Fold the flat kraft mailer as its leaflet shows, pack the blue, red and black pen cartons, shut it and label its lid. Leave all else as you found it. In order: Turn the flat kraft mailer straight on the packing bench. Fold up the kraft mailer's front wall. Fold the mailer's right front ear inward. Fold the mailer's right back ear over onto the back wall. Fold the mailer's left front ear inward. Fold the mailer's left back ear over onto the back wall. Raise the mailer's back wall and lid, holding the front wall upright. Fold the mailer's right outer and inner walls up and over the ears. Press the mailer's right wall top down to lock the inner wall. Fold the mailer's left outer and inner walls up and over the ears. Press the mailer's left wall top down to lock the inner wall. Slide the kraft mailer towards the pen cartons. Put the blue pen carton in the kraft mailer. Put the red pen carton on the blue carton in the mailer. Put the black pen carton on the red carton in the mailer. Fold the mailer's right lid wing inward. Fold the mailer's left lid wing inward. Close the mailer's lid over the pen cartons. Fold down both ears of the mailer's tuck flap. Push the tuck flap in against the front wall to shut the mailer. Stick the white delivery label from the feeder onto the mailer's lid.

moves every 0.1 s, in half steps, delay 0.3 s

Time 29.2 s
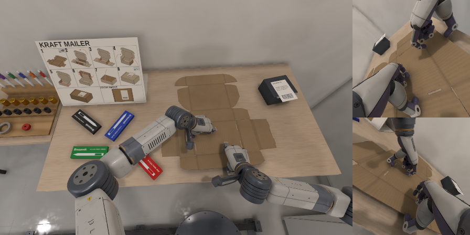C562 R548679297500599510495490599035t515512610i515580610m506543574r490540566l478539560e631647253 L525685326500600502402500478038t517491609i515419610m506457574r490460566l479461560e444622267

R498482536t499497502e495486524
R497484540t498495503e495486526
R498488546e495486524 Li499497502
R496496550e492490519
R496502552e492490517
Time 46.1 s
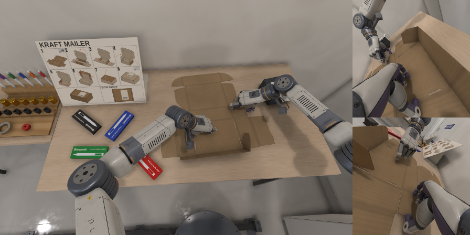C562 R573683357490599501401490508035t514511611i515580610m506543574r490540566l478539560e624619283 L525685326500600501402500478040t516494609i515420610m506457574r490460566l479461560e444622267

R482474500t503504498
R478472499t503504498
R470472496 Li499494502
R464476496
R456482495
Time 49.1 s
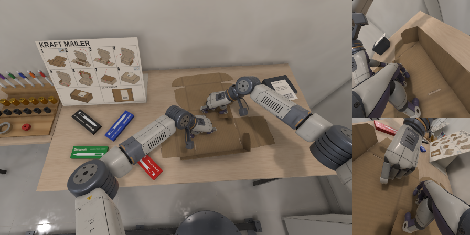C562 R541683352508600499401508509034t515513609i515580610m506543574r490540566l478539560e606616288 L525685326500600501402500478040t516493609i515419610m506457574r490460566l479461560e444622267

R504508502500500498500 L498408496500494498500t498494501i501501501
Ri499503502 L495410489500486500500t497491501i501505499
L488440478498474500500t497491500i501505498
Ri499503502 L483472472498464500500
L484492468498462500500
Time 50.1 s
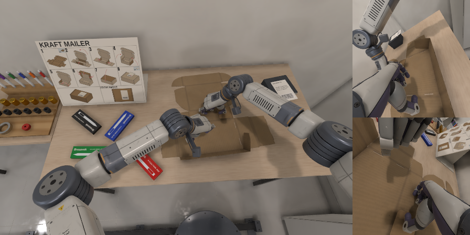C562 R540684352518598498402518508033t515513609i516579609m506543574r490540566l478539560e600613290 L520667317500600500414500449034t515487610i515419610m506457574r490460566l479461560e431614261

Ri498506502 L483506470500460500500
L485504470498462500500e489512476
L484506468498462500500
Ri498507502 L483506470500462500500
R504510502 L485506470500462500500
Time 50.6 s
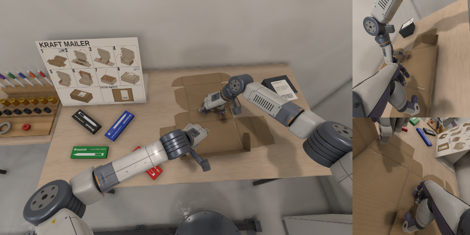C562 R540684352518598498402518508033t515513609i515579610m506543574r490540566l478539560e600613290 L516668308500600500435500424034t515487610i515419610m506457574r490460566l479461560e426617253

L485504470500462500500
L483504470500462502500
Ri498507502 L483506470500462502500
L483504470500460500500
L489504476500468500500
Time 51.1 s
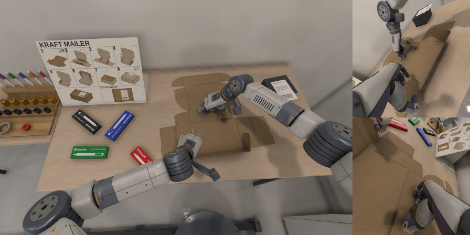C562 R540684352518598498402518508033t515513609i515580610m506543574r490540566l478539560e600613290 L512669300500600500463500407034t515487610i515419610m506457574r490460566l479461560e425622247

Ri498507503
hold
Ri498507503
L498502502498500500500
Ri498508502
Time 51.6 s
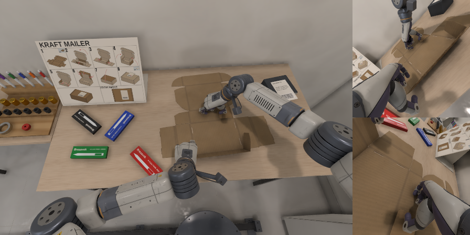C562 R541684352518598498402518508034t515513609i515580610m506543574r490540566l478539560e600613290 L510669294500600501486501401034t515487610i515419610m506457574r490460566l479461560e426627244

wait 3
R502512502 L500504504
L499504506
Ri498508502
hold
hold
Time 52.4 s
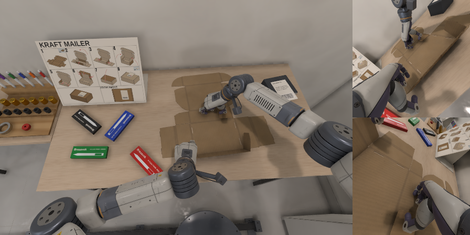C562 R541684352518598498402518508034t515513609i515580611m506543574r490540566l478539560e601613290 L509669294500600500486500401034t515487610i515419610m506457574r490460566l479461560e426627244

L496528516e500500500
L494556530e504506498
L493574537
L493568539500504500500
Ri498509501 L492536547500514500500
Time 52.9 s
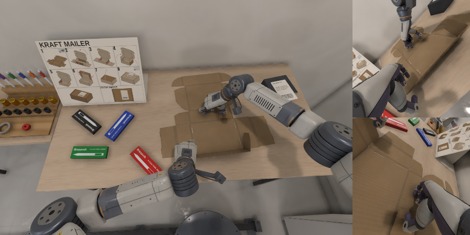C562 R541684352518598498402518508034t515513609i515580611m506543574r490540566l478539560e601613290 L509672296500600500486500401034t515487610i515419610m506457574r490460566l479461560e426627244

L491502555500526500500
L498484552500534500500
L507486541500538500500
Ri498507502 L514490534500538498500
L514492532500538498500
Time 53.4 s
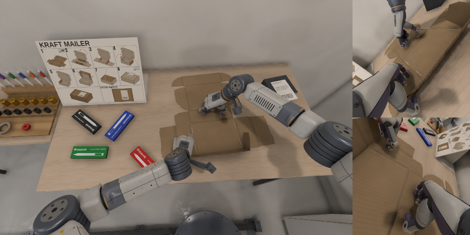C562 R541684352518598498402518508034t515513609i515581610m506543574r490540566l478539560e601613290 L508681307499600500475500403034t515487610i515419610m506457574r490460566l479461560e427627245

L515494526500532498500
L514496518500526500500e503480523
Ri498506503 L517498512500522500500
L515498510500522500500
L517498510500522500500
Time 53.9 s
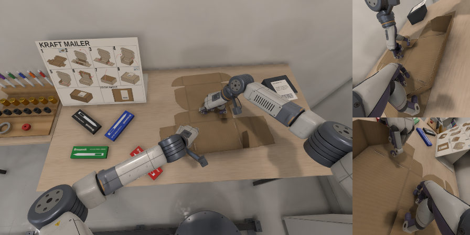C562 R541684353518598498402518508034t515513609i515581610m506543574r490540566l478539560e601613290 L511679314500600500447500415034t515487610i515419610m506457574r490460566l479461560e427621251

L515498510500522500500
L517496512498520500500t500500499
L517498510498522500500
L525498507500530500500
L534496502500538500500
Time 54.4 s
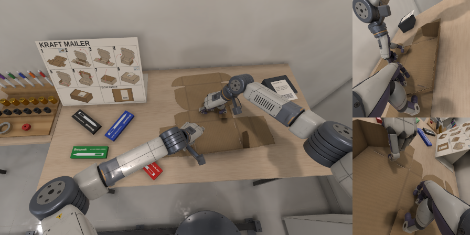C562 R541684353518598498402518508034t515513609i515581610m506543574r490540566l478539560e601613290 L515678316499600501432500427034t515487610i515419610m506457574r490460566l479461560e428618255

L540494501500542498500
L540496499498544500500
Ri498506502 L539498495498544500500
L538500488500542500500
L530502487500534500500t501499501
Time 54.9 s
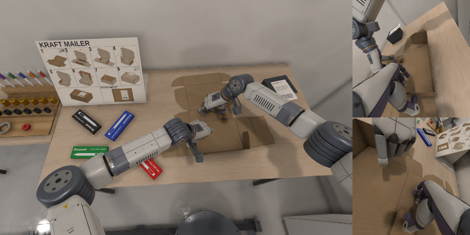C562 R541684353518598498402518508034t515513609i515581610m506543574r490540566l478539560e601613290 L521677316499600500416500446034t515487609i515419610m506457574r490460566l479461560e432615261

L524502489500528500500
L519502492498522500500
L522504488498522500500t500499500
L528508481500516500500e517500512
L538512470500512500500
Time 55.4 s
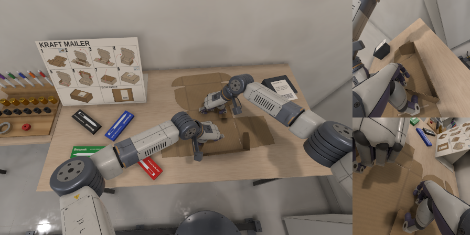C562 R541684353518598498402518508034t515513609i515581610m506543574r490540566l478539560e601613290 L530676313499600500403500477034t516487610i515419610m506457574r490460566l479461560e438614267

L534514468
L523512475
L502502498
L486492518
L468486532500496500500t500501500
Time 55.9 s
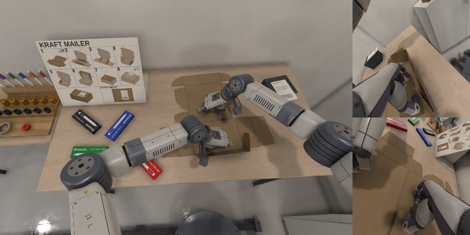C562 R541684353518598498402518508034t515513609i515581610m506543574r490540566l478539560e600613290 L537679307499600500401499487033t515486609i515419610m506457574r490460566l479461560e442615270

R502510500500500500500 L462488530500494500500
R504504500500500514500 L463490524500488500500
R504494500502500531500 L470494517498486500500
R506486503503502541500i499504501 L476496511498484500500
R506478503503502541500i500498499e551524482 L477498507500484500500
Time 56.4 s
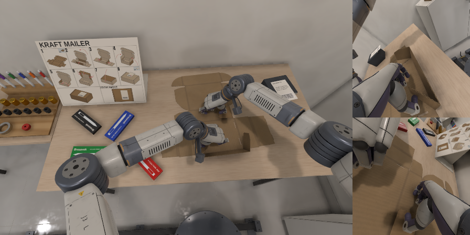C562 R541684353517599499402517508034t515513609i515581611m506543574r490540566l478539560e601613290 L532676311499600500401500485034t515487609i515419610m506457574r490460566l479461560e440614269

R506480501503500527500i501495498 L471498505500484500500
R508482501501500512500i501495498 L466500502500482500500
R512480501 L466502500
R516476502 L470504494
R514482502 L482502496
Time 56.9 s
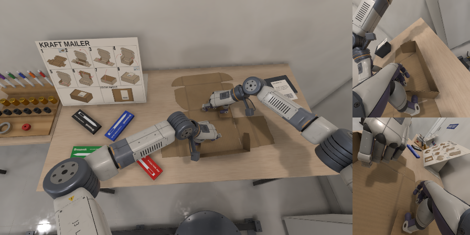C562 R541680353490600501401490508035t515513609i515583611m506543574r490540566l478539560e611619287 L525675314500600500404500471034t515487609i515419610m506457574r490460566l479461560e435613265

R508492501
hold
L500500500
hold
hold
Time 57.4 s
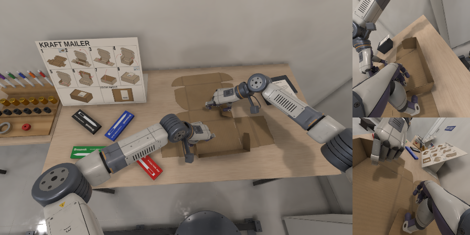C562 R543676353490599500401490509034t515513609i515581610m506543574r490540566l478539560e615617286 L520676313500600500405500468034t515487609i515419610m506457574r490460566l479461560e431612262

hold
R500498496 L500498498
hold
hold
hold
R516488502 L499498512
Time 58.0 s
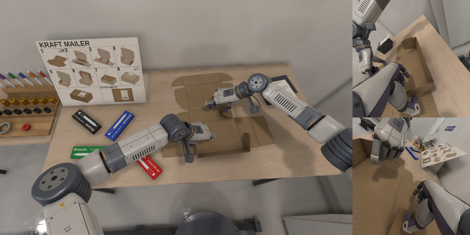C562 R543676353490599500401490509034t515513609i515581610m506543574r490540566l478539560e615617286 L520675313500600500405500468034t515487609i515419610m506457574r490460566l479461560e431612262

R532476504502500500500 L497498526
R544472505 L496496534e508492513
R544478505 L494496534e508492513
R542484505 L490496533e507494509
R540490505 L488498533500498498500e507498507
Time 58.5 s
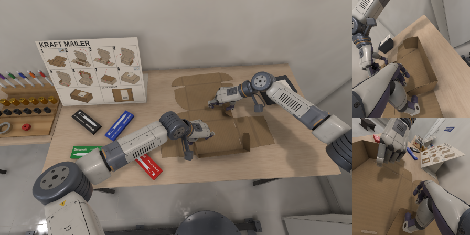C562 R547673353490599501401490509034t515513609i515581610m506543574r490540566l478539560e618617286 L520675316500600500405500468034t515487609i515419610m506457574r490460566l479461560e432612263

R532494504 L484500534
R528492503 L478502534502500496500
R517468496498504500500 L474502533
R506444487498512500500 L472504533502500496500
R497450471498522498500e556478487 L474502533
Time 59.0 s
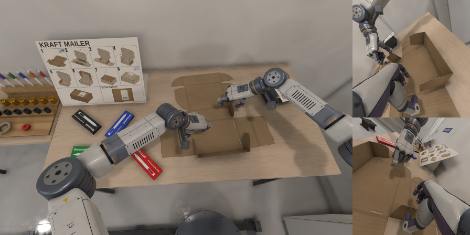C562 R557670354490599501401489509034t515513609i515581610m506543574r490540566l478539560e625615285 L517674324501600500406501467034t515487609i515419610m506457574r490460566l479461560e434611265

R495474457497532496500 L474504531500500496500
R494494447495538495500 L474502531502500496500
R492498447494540497500 L472504531
R492502447494540497500 L470504531502500496500
R492502447495540495500 L470504531
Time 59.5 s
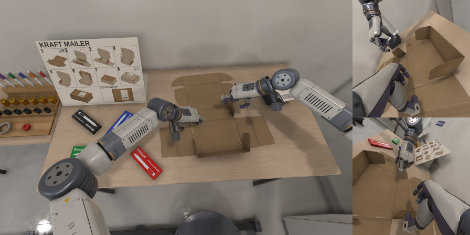C562 R558661348492600501404492525034t515513609i515581610m506543574r490540566l478539560e635611282 L511675332504600501405504468034t515487609i515419610m506457574r490460566l479461560e434612265

R492502449495540495500 L472504529500500496500
R492500449495540495500 L474506529
R492502449494540497500 L474508529500498496500
R492500449496540498500 L476508529
R492502449497540496500 L479508526502500496500
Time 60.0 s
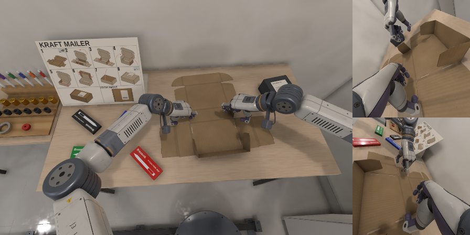C562 R556661335496600499417497556034t515513609i515581610m506543574r490540566l478539560e645610276 L504676340507600502406507468034t515487609i515419610m506457574r490460566l479461560e435613265

R492500447495540495500e497512496 L483510520
R492500449495540495500 L488514515
R494502449495540495500 L495518509
R494502449495540495500 L499520506
R492500449495540495500 L500520504
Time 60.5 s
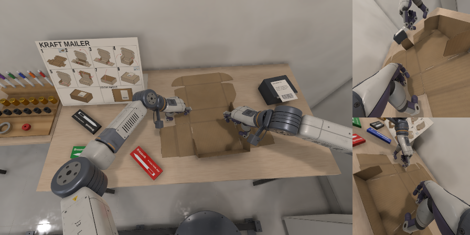C562 R554661322498600497441501580034t515513609i515581610m506543574r490540566l478539560e647613273 L499678346510599503406510468034t515487609i515419610m506457574r490460566l479461560e438615267

R492502449495540495500 L502518504
R492510451495540495500 L500516502
R493534455493534495500 L502512502
R494560463493528495500e470536494 L502510500
R498588480491516495500e479534487 L504510500
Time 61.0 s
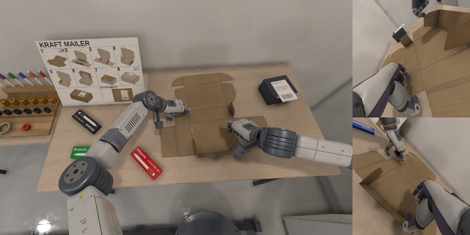C562 R553662310499600493471506596034t515513609i515581610m506543574r490540566l478539560e643618273 L499683347509599503406510468034t515487609i515419610m506457574r490460566l479461560e441617268

R499598494490506497500e486532484 L504510500
R500582502492500499500e492524485
R500554504494500499500
R499532506496500500500 L502504500
R499524506496500500500
